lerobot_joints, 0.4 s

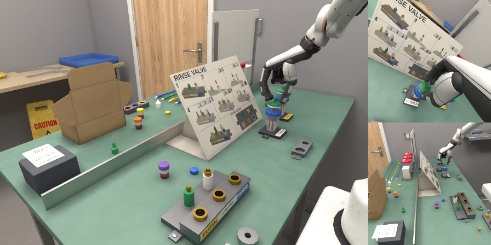R joints 60 12 110 31 50 -94, 437 -409 149, 0 0 -100, 99 -13 0, 32, tips 21 39 177, 34 92 178, 9 92 178, -14 57 94, -30 56 85. Torso joints 515. Base. Camera 129 447 452, 60 -68 -42, -76 -65 -3
{"j1.pos": 59.6, "j2.pos": 11.6, "j3.pos": 110.2, "j4.pos": 31.1, "j5.pos": 49.9, "j6.pos": -94.4, "grip.pos": 23, "thumb_x.pos": 21.5, "thumb_y.pos": 39.2, "thumb_z.pos": 176.7, "index_x.pos": 34.0, "index_y.pos": 92.3, "index_z.pos": 178.1, "middle_x.pos": 9.0, "middle_y.pos": 92.4, "middle_z.pos": 178.0, "ring_x.pos": -13.9, "ring_y.pos": 56.9, "ring_z.pos": 93.8, "little_x.pos": -29.7, "little_y.pos": 55.6, "little_z.pos": 84.5, "t1.pos": 515.3, "forward.pos": 0.0, "left.pos": 0.0, "turn_left.pos": 0.0}

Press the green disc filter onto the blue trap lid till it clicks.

{"j1.pos": 59.6, "j2.pos": 11.6, "j3.pos": 110.2, "j4.pos": 31.1, "j5.pos": 49.9, "j6.pos": -94.4, "grip.pos": 41, "thumb_x.pos": 21.5, "thumb_y.pos": 27.3, "thumb_z.pos": 176.6, "index_x.pos": 33.9, "index_y.pos": 105.5, "index_z.pos": 178.0, "middle_x.pos": 9.0, "middle_y.pos": 105.4, "middle_z.pos": 177.9, "ring_x.pos": -13.9, "ring_y.pos": 56.8, "ring_z.pos": 94.0, "little_x.pos": -29.2, "little_y.pos": 55.7, "little_z.pos": 84.7, "t1.pos": 515.1, "forward.pos": 0.0, "left.pos": 0.0, "turn_left.pos": 0.0}
